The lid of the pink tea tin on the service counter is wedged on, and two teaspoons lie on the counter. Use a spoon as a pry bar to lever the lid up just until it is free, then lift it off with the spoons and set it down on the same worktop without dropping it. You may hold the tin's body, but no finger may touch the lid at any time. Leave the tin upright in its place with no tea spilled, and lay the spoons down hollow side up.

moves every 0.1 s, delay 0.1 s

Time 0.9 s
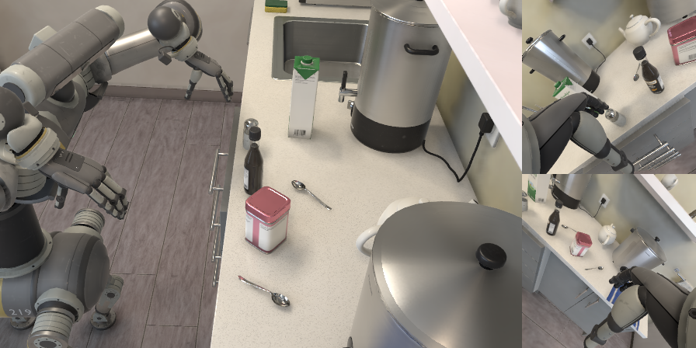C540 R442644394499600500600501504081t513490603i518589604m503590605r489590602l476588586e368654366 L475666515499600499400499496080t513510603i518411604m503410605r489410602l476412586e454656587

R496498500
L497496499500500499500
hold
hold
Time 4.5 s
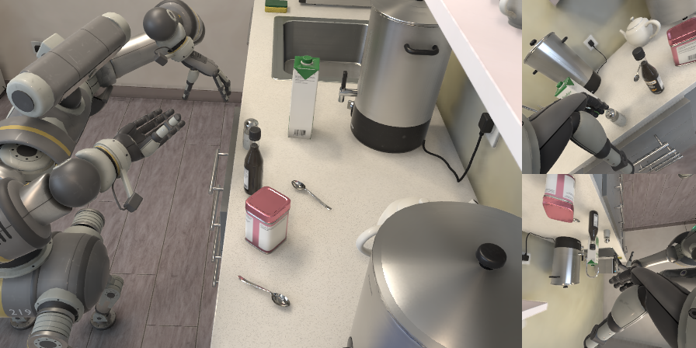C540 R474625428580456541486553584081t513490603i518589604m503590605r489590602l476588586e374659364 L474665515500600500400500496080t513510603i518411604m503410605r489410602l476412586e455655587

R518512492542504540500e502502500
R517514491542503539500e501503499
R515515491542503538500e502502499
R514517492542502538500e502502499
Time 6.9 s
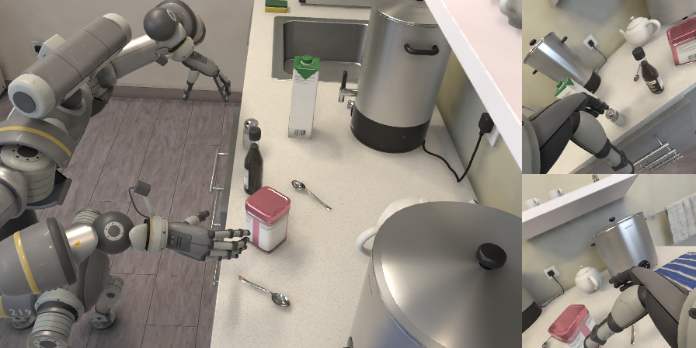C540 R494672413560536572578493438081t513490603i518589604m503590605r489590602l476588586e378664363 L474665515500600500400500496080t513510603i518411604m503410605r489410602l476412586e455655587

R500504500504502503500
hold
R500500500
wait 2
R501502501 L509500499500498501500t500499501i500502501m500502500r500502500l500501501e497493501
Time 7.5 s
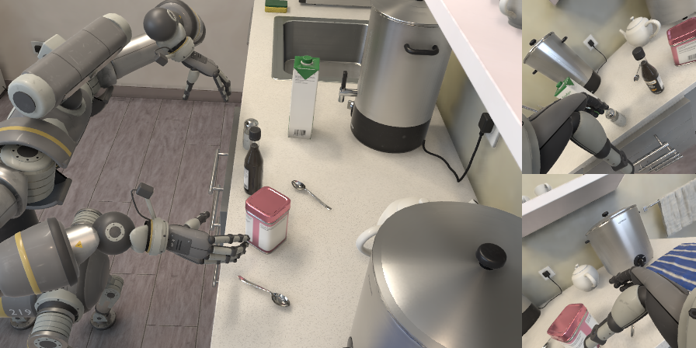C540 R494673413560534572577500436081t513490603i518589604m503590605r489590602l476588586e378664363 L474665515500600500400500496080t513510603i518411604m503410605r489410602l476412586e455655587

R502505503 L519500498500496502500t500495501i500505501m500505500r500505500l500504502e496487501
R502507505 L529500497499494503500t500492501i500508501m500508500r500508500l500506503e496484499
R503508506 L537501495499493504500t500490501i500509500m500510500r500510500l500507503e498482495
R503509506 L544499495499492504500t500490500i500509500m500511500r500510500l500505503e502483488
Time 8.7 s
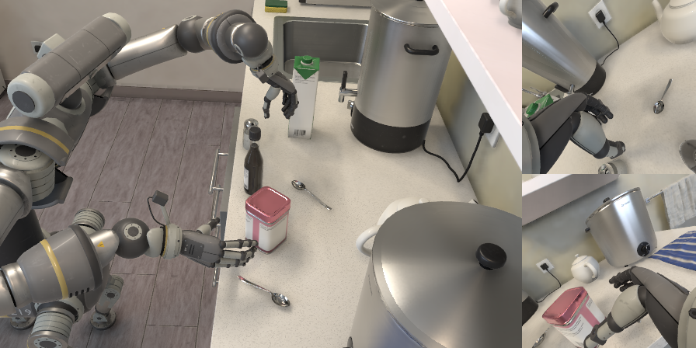C540 R498685421560535572577500436081t513490603i518589604m503590605r489590602l476588586e387668362 L520669503485598492409483463040t513487605i518434605m503434605r490434602l477430592e464648561

R504508508 L529527470499491504500t500499500i500501500m500501500l500502500
R504507507 L520533475499492503500i500497500l500501500e505511458
R505505507 L512535479499494502500e502510472
R505502507 L506531486499496501500e501508484
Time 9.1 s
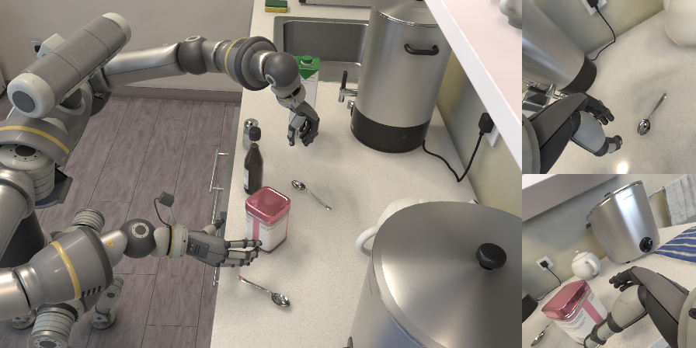C540 R500689425560535572577500436081t513490603i518589604m503590605r489590602l476588586e393670362 L533683489479597488416476451032t513482604i518437605m503436605r490436602l477434592e467653537

R505501506 L502526490500497501500t500502500e500509492
R504501505 L500521493
R503501504 L500516494500499500500
R502500502 L500508497
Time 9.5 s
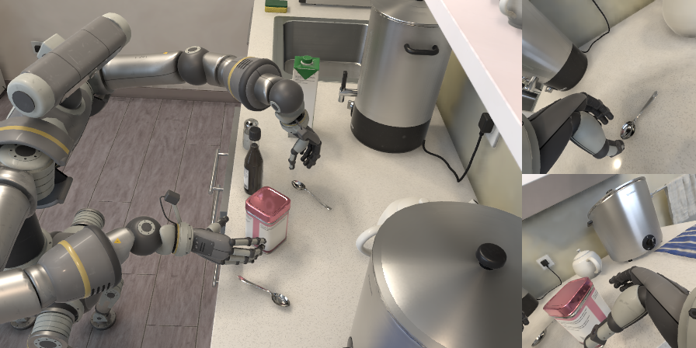C540 R502690427560535572577500436081t513490603i518589604m503590605r489590602l476588586e396671362 L534693485478597487419475448035t513485604i518436605m503436605r490436602l477434592e467657534

hold
L500500500
hold
hold
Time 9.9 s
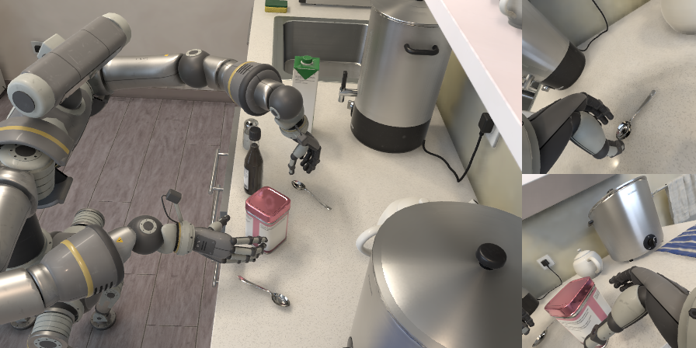C540 R502689428560535572577500436081t513490603i518589604m503590605r489590602l476588586e396671363 L534694484479597486419475448036t513485604i518436605m503436605r490436602l477434592e467657534

R505502505 L500504500499502500500
R510503510 L501508500499504500500
R513505515 L503511501500505501500
R513504515 L503510500500504500500
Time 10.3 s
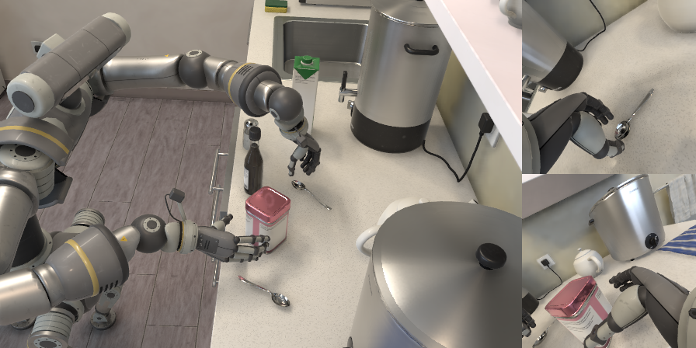C540 R505691430560535572577500436081t513490603i518589604m503590605r489590602l476588586e402672363 L534697484478597486417474451036t513485604i518436605m503436605r490436602l477434592e468659535

R511502514 L501508500500503500500
R509501512 L500507501
R508502510 L501507500
R507502508t500502501i500498501m500498500r500498500l500499501 L501507500
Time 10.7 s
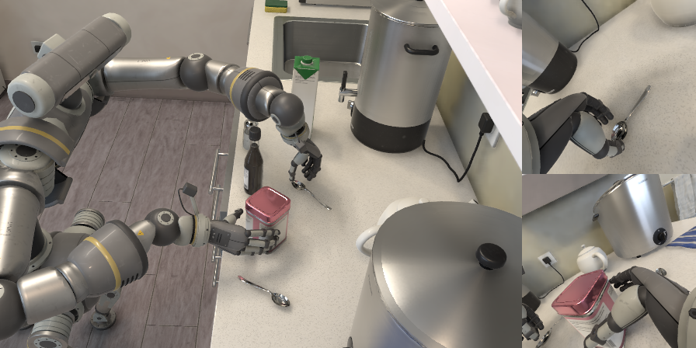C540 R510692436560535572577500436081t513490603i518589604m503590605r489590602l476588586e410674365 L534700485477596487415474454036t513485604i518436605m503436605r490436602l477434592e468661536

R504501505t500505501i500495501m500495500r500495500l500497502 L500507500
Rt500504501m500495500r500495500 L499506500
Rt500505500i500495500m500495500r500495500l500497502 L499504500
Rt500506500i500495500m500495500r500495500l500496502
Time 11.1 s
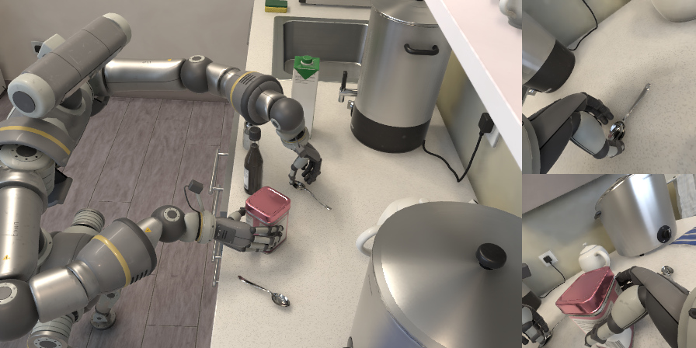C540 R511692438560535572577500436078t513494604i518584605m503585605r490585602l476585587e412675365 L534703485477597487415474454036t513485604i518436605m503436605r490436602l477434592e468662536

Ri500495500m500495500r500495500
Rt500506500i500501500m500495500r500495500l500497501
Rt500502500i500499500m500499500r500495500l501497501
Rt500517501i500491501m500496500r500496500l501495502
Rt501533498i500482501m500492500r500496500 L500501500
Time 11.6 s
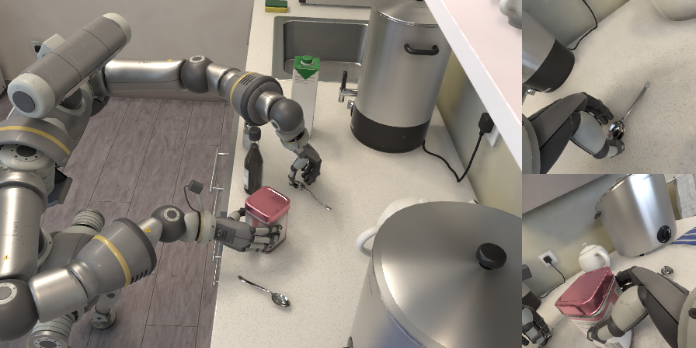C540 R511692438560535572577500436070t513498604i518581605m503581605r490579602l477580590e412675365 L534703485477597487415474454036t513485604i518436605m503436605r490436602l477434592e468662536

Rt503545492i499477499m500488499r500494500
Rt503543492 L500502500t500498500i500501500m500502500r500502500l500502500
Rt503543492i499476499m500487499 Lt500495500i500504500m500505500r500505500l500506500
Rr501493500 Lm500505500r500505500
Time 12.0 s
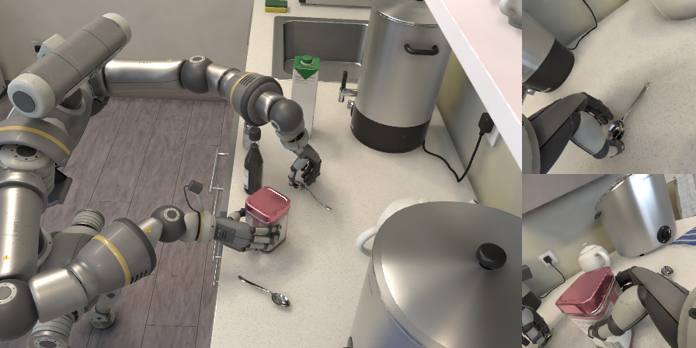C540 R511692438560535572577500436066t513501605i517580605m503580605r489579602l477576591e412675365 L534704485477597487415474454034t513484604i518437605m503437605r490437602l477435592e468662536

Lt500496500i500504500m500505500r500505500l500505500
Lt500496500i500504500m500505500r500505500l500505500
Lt500496500i500504500m500505500r500505500l500505500
Lt500496500i500504500m500505500r500505500l500505500
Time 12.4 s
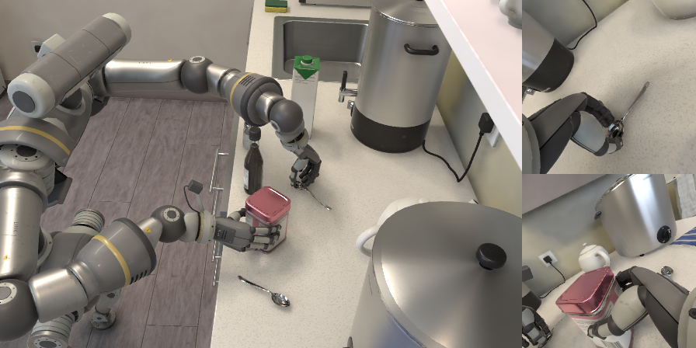C540 R511692438560535572577500436066t514501605i517580605m503580605r490578602l477576591e412675365 L534704485477597487415474454024t513479604i518442605m504443605r490443602l477442592e468662536

Rt501542491 Lt500496500i500504500m500505500r500505500l500505500
Lt500496500i500504500m500505500r500505500l500505500
Lt500496500i500504500m500505500r500505500l500505500
Lt500495500i500504500m500505500r500505500l500505500
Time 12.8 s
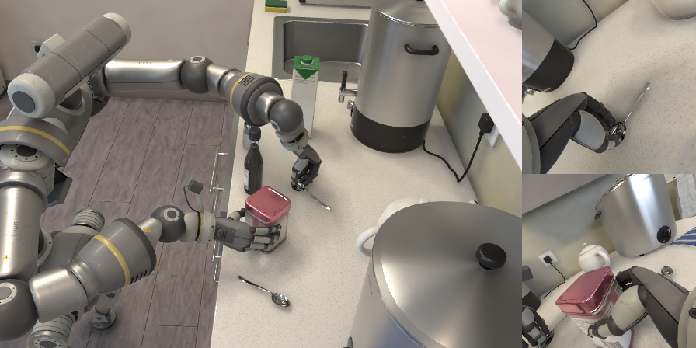C540 R511692438560535572577500436066t514501605i517580605m503580605r490578602l477576591e412675365 L534704485477597487415474454012t513474605i518447605m504450605r490450602l477449592e468662536

Lt500495500i500504500m500505500r500505500l500505500
Lt500495500i500505500m500505500r500505500l500505500
Lt500495500i500505500m500504500
Lt500495500i500505500
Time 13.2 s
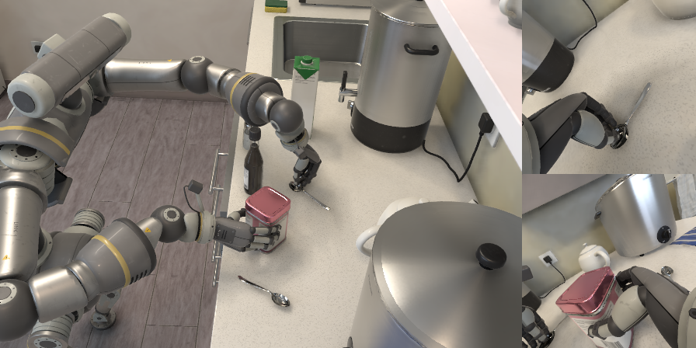C540 R511692438560535572577500436066t514501605i517580605m503580605r490578602l477576591e412675365 L534704485477597487415474454001t513468605i518453605m504456606r490456602l477455592e468662536

Rt500542492i500476499 L500501499i500504500
Lt500491496i500505498m500503498
L499502500t502478490i499512495m500506497
Lt504469481i498517491m501509494
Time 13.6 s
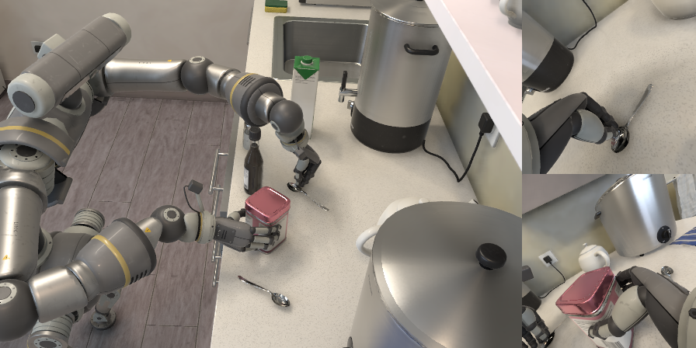C540 R511692438560535572577500436066t513501605i518580605m503580605r490579602l477576591e412675365 L534704484477597487415474454000t513464604i518457605m503458605r490457602l477456592e468662536

L500502500t505470482i498518491m501509495
hold
hold
hold
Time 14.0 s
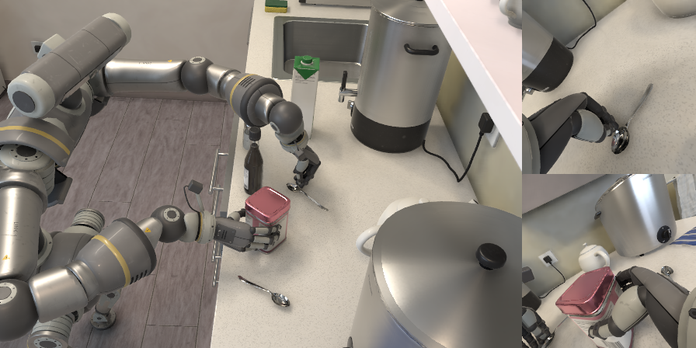C540 R511692438560535572577500436066t513501605i518580605m503580605r490579602l477576591e412675365 L534705484477597487415474454000t512457602i518458605m504459605r490457602l477456592e468663536

hold
hold
L500491501500502500500t505478486i498515492m500508495
L500483501500504500500t503486491i499510495m500506497
L499484500499509500500t502495496i500505498m501503499
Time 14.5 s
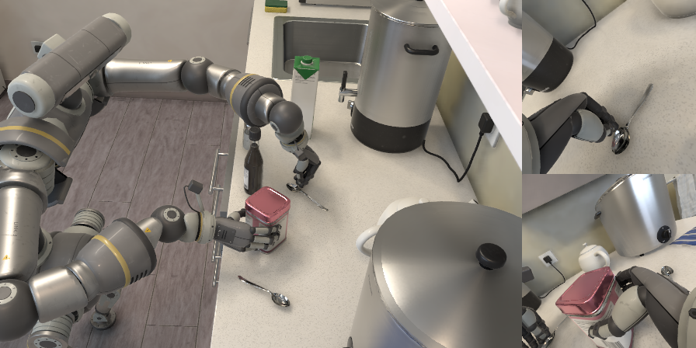C540 R511692438560535572577500436066t513501605i518580605m503580605r490579602l477576591e412675365 L534702485477597488414474456000t511457601i518458605m502459604r490458602l477456592e468661537

L497491498497515501500t501505501i500499501m501500501
L496495497497518502500t499508503i499497502
L495497497497518501500t499506502
L495499496497518501500t499506501
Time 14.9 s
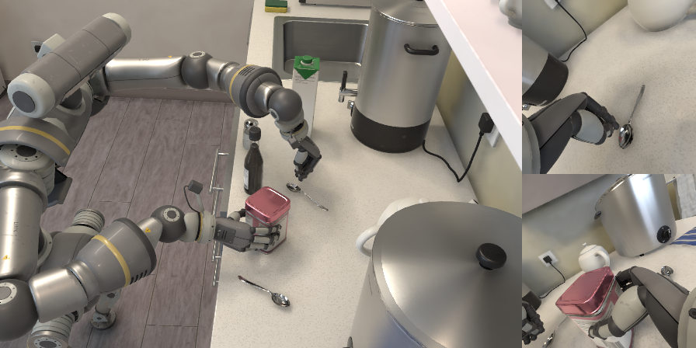C540 R511692438560535572577500436066t513501605i518580605m503580605r490579602l477576591e412675365 L533698484474596490408472473000t512456600i519457606m503460605r490458602l477456592e468661540

L495499497497517501500
L496499497498514501500i500499500
L497499498498510501500
L499500499499505501500t498505501i501498500
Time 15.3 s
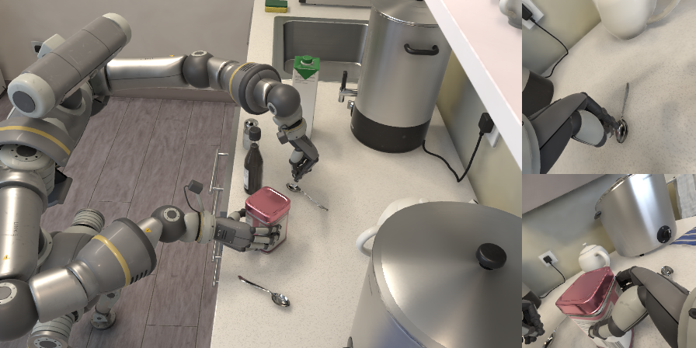C540 R511692438560535572577500436066t512501605i518580605m503580605r490579602l477576591e412675365 L531698483470595493405470497000t512458600i519458606m503461605r490458602l477456592e469662543

hold
L500500500t498505501
Le499496501
Li501496501
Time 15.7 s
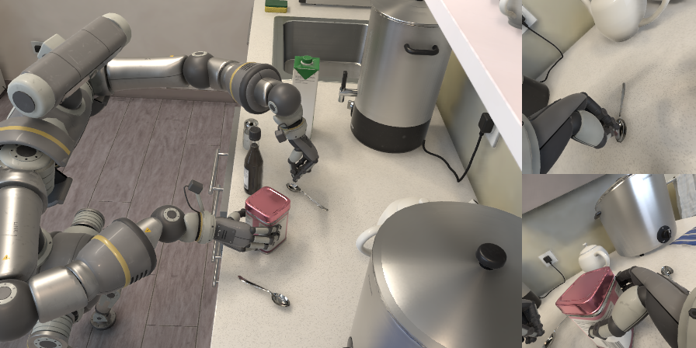C540 R511692438560535572577500436066t513501605i518580605m503580605r490579602l477576591e412675365 L530698482469595494405469502000t512459599i520459605m503461604r490458602l477456592e468662544

Lt497505501i502496501
Lt497505500
Lt505503500i503484503m500495502r500499500
Lt523492494i505461501m498472508r499491503l498496501
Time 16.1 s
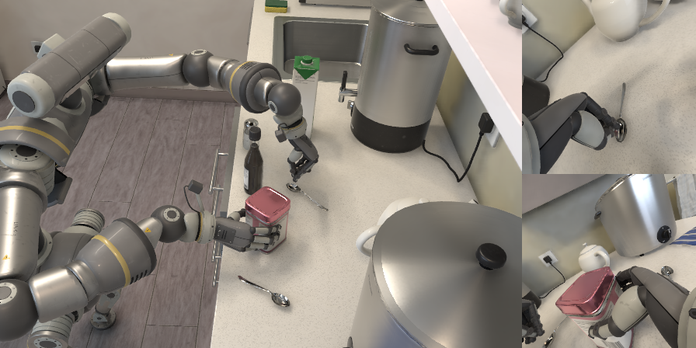C540 R511692438560535572577500436066t513501605i518580605m503580605r490579602l477576591e412675365 L530698483469595494405469501000t513460598i521456606m503461604r490457602l477456592e468662544

Lt534480484i507441491m498438502r496461503l492481501
Lt530468473i506438475m501428486r496439493l488460494
Lt510464467i501459477m503444477r498440480l492453484
Lt499472475i498482486r499461477l496466483
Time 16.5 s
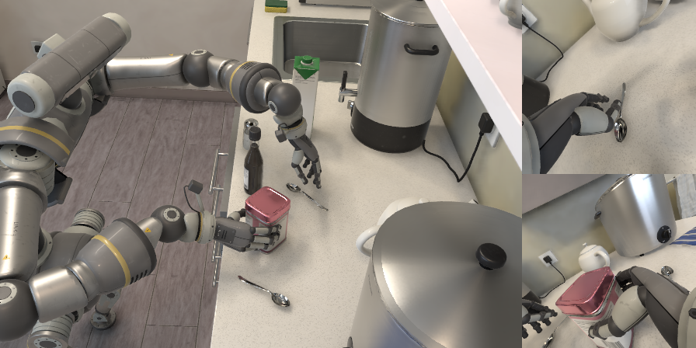C540 R511692438560535572577500436066t513501605i518580605m503580605r490579602l477576591e412675365 L530698483469595494405469501031t549430574i528387589m503385598r485398598l466418587e468662544

Lt496484485i496496497m501491493r500487490l499487492
Lt498495496i494506506m500505504r500497498l500495496
Lt500508507i491530519m499537516r501516511l501504503
Lt495523512i491556521m500574501r504559510l506531510
